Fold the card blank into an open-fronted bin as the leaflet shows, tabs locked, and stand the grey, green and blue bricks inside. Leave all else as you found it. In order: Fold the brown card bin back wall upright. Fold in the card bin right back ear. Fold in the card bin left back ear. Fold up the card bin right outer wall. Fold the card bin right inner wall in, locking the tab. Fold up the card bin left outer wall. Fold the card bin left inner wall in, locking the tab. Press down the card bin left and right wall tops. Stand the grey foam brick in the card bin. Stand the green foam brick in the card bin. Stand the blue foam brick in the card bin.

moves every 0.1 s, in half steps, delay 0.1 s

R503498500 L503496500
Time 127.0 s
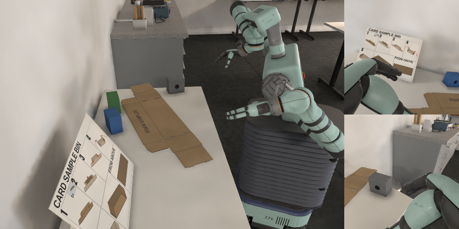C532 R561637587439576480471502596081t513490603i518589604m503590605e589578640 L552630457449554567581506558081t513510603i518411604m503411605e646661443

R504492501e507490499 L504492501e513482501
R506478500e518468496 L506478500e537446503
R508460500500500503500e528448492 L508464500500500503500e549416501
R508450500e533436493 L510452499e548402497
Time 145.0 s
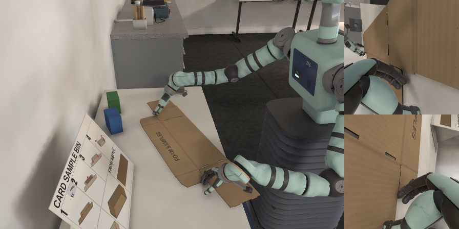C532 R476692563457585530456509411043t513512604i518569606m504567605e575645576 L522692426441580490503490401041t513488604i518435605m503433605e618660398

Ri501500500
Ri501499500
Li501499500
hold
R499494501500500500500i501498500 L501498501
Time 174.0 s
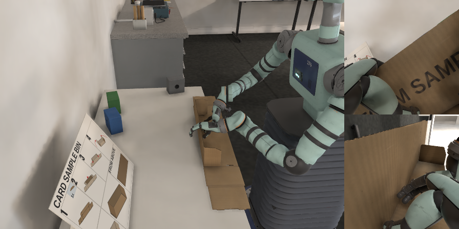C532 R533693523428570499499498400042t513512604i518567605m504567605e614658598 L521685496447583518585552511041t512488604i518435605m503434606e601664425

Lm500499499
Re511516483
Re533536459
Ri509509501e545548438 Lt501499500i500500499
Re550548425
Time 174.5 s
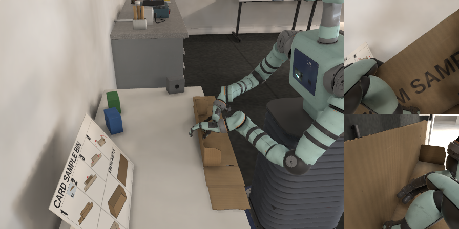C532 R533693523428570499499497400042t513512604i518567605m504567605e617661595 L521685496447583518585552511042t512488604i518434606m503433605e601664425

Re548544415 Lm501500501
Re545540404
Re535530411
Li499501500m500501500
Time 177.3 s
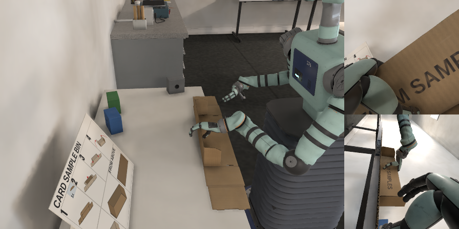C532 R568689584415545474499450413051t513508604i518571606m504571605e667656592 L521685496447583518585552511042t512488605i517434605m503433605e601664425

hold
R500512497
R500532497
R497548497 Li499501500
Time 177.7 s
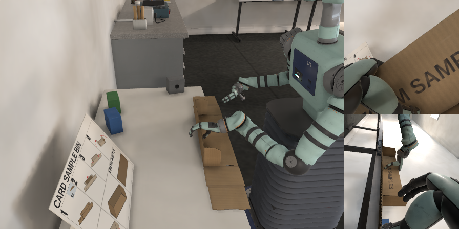C532 R568692584415545474499450413051t513508604i518571606m504571605e667656592 L521685496447583518585552510042t513488605i518433605m503434605e601664425

R494562500e467528476
R483558500e459530476 Lt501496499
R469540497
R459524499
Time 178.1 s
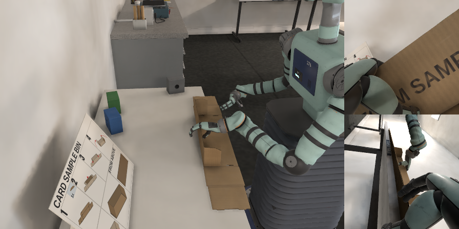C532 R565704584414545474500450414051t513508604i518571606m504571605e659662587 L521685496447583518585552510042t513488604i517433605m503434605e601664425

R458514500
R467494499
R484470499 Lm501500499
R496458499
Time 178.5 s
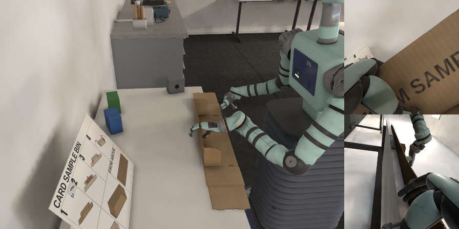C532 R557705584415545474500450413051t513508604i518571606m504571605e651664588 L521685496447583518585552510042t513488604i517433605m503434605e601664425

R499454499
R497450500 Lt500496500
R496446499 Li500501501
R494444497m499500500 Lm500500501
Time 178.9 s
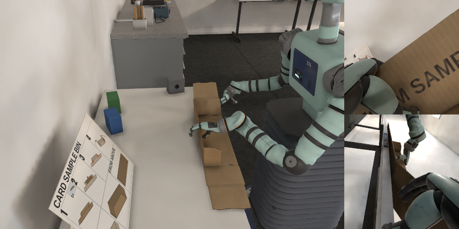C532 R556696584415546475499450413050t513508604i518571606m504571605e655662590 L521685496447583518585551510042t513488604i517433605m504434604e600664425

R493444496 Lt500495501
R493444493497500500500m499501500 Lm499500501
R496444490493498499500e508484520
R497444486492498497500
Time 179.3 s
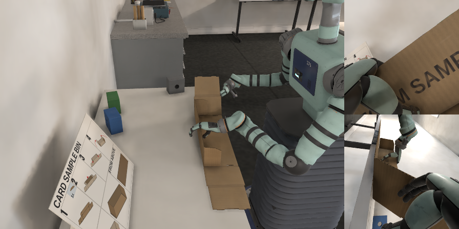C532 R555684583415546474499449414050t513508604i518571606m503570605e657660592 L521685496447583518585552511042t513488605i517433606m504433605e601664425

R499444484492496497500 Li501501499
R499446479492496497500 Lt501496499
R499450473493498496500m499502500
R501456465m500502501 Li500501500
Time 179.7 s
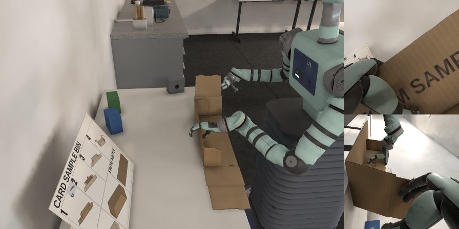C532 R555672579417547469499444417050t513508604i518571606m503571605e659656597 L521685496447583518585551511042t513488605i518434605m503433606e601664425

R501464456497498500500
R499470451
R500474449
R501476448m500499499e506500497 Li499501500
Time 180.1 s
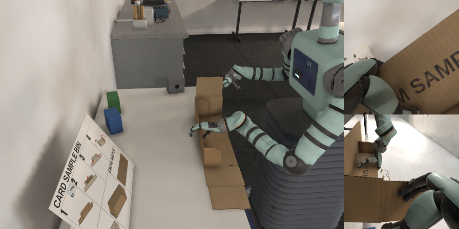C532 R554665570418547468499443418051t513508604i518571606m503572606e660656597 L521685496447583518585552511042t513488605i518434605m503433606e601664425

R501480445
R500490449 Lm501500499
R499498453i500501499
R500500466
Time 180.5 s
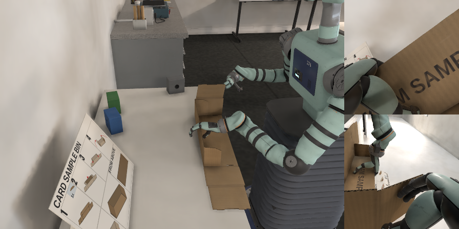C532 R554663559417547468499443418049t513508604i517568606m503571605e661657595 L521685496447583518585552510042t513488604i517434605m504433605e601664425

R501500484i501505499
Ri501506500
R500498497i501506500
R500498497i501506501 Lm499500500
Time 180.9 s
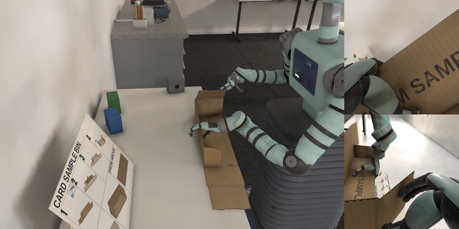C532 R554663556417546468499442418049t513508604i517569604m503571605e661658593 L521685496447583518585552511042t513488604i517434605m504433605e601664425

R499504493501498499500 Lm499500501
R499514487500496494500
R499522484500496492500 Lm500501501
R499524482503494492500
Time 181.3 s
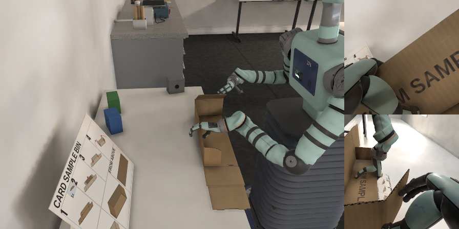C532 R554665554419548466499442418051t513508604i517573605m503571605e660658594 L521685496447583518585552511042t513488604i517434605m503433605e601664425

R499526484504494493500i502500500 Lm500501500
R500528489506496494500 Lt500497499i501501500
R499530493511498494500i502499500
R499530493520498494500i501498500
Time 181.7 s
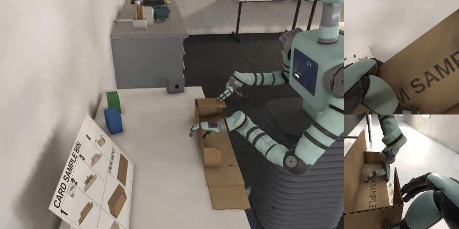C532 R554672552423553465499445417052t513508604i518574605m503571605e658658594 L521685496447583518585552510041t513488604i518434605m503434606e601664425

R500528494525496494500 Lt500497500
R500528494528496494500i500497500
R500528494530498493500 Li499500500
R501528493533498493500i500496500 Lm500500499
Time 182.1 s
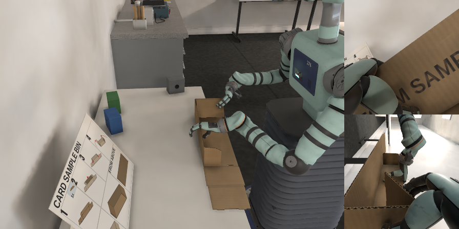C532 R554679551426562475499462408052t513508604i518574605m503571605e656657598 L521685496447583518585552511042t513488604i518434605m503434606e601664426

R501528493534498494500
R500526494535498496500i500496500 Lm500499499
R499524496534500497500
R500520494530500499500i500496500 Lm500499500
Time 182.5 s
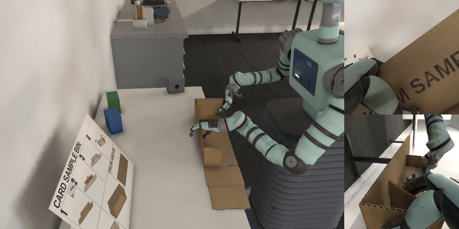C532 R554686550429569491500486401051t513508604i518572605m503571605e652656601 L521685496447583518585552511042t513488604i518433605m503434605e601664426

R501512496520500497500 Lt500496501
Lm500500501
R500500500503500500500i500498501
Ri500499501
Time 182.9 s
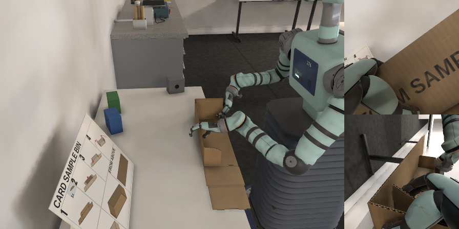C532 R554688550429571499499498400050t513508604i518569605m503571605e650657600 L521685496447583518585552511042t513488605i518433605m503433605e601664426

hold
Rt500504500i500500499m500497500 Lt500497499m501501500
Rt500506500i500502499m500495500 Li500501501
R500498500
R500498503t499500500m500495500
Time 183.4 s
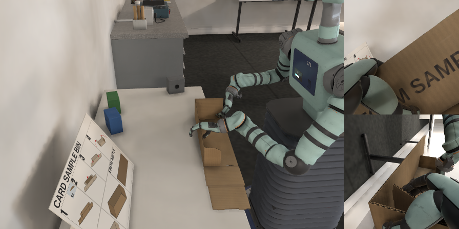C532 R554689550429571499499498400046t513511604i518571605m503568605e650657600 L521685496447583518585552510042t513488605i518433606m504433605e601664425

R501498504t500499500m500495500 Li500502500
R501498504t500509499i500493500m501497499 Lm499500500
R500496503t502525495i499482499m501492498
R500496506t504538487i499474495m501488496
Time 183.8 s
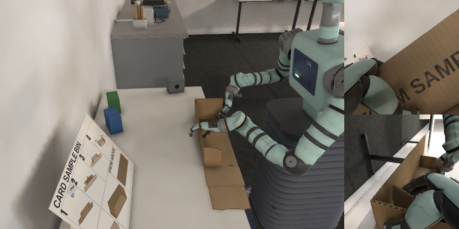C532 R554689551429571499499499400040t513514604i518569605m503565605e650657600 L521685496447583518585552511042t513488604i518434606m504433605e601664426

Rt504536486i499476494m500489497
R500498503t503535484i500477492m500487497 Li500501499
R500496503t503534484i500478492
R499496501t503533484i500479493m500489498
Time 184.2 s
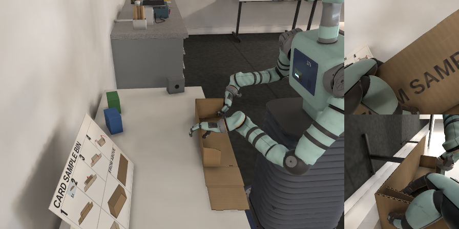C532 R554689553429571499499499400015t514527602i517555604m504554603e651656601 L521685496447583518585552511042t512488604i518434605m503433605e601664425

R500496500t502530484i499482493m500490497
R500496500t501526486m500491498 Lt502497500
R499496501t502526485i500483493m500489496
R499496504t503527484i502481492m501488495
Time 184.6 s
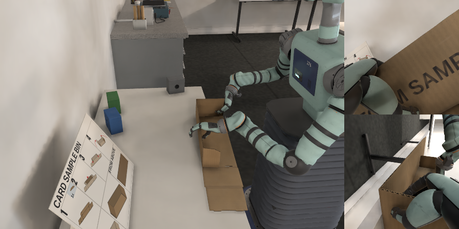C532 R554689554429571499500499400003t514534601i514550603m503550603e651655602 L521685496447583518585552511041t512488604i518434605m503433605e601664425

R499498507t503528484m501487495
R499498507
R500498506 Li500500501
R501498507t502527484i499479490m501485492
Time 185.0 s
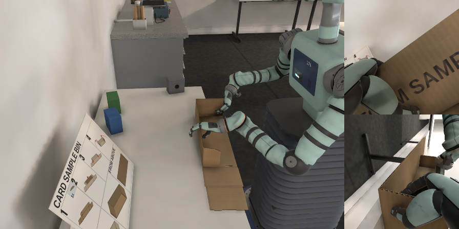C532 R554689555429571499500498400003t514535602i517551604m503551604e651654603 L521685496447583518585552510041t513487604i518434605m503433605e601664425

R501498507 Lm501500499
R500498506
hold
Li501500499
Rt500526485i497480491m496484492
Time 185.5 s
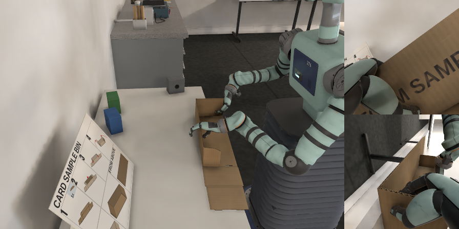C532 R554689555429570499500498400003t515535602i519551604m508551604e651654604 L521685496447583517585552510041t514487605i518433606m504433604e601664426

Lt499498500m499500501
hold
Li499500500
Lm500501500
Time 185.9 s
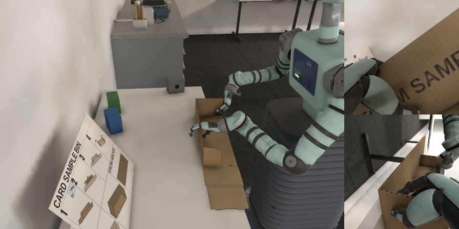C532 R554689556429571499500498400003t513535602i520550604m501550604e651654604 L521685496447583517585552510042t514488605i518433605m503433605e601664426

Rt501520490i497486494m502489494 Li499501500
R504496501t500506498i499496499m501497499
R506496500t500499500i500501500m500501500 Lt498498499
R507496499t500499500i501501500m500501500
R507494499503500500500t500498500i501501500m500501500 Li500501501
R507494496t500498500i501502500m500502500
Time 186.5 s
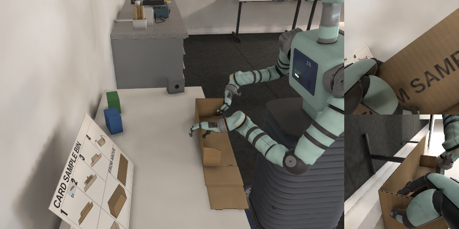C532 R554689556429571499499498400007t513533603i520552605m501553605e651654604 L521685496447583517585552510041t513488604i518433605m503434605e601664426

R507496496t500491501i500506500m500506500 Lt499499500
R513498496t500484501i500514500m501512500
R523496494t500480501i498518500m501516500
R544496496t500483501e547492490
